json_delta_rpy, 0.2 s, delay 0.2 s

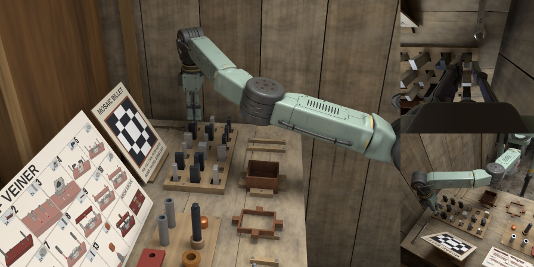R 802 -313 81, 0 0 -100, 0 -100 0, 19. Base. Camera 541 889 675, 18 -86 -48, -98 -18 -4

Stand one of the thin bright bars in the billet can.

{"arm": {"position": {"x": 0.1, "y": 0.0, "z": 0.4}, "grip": 0.00}}
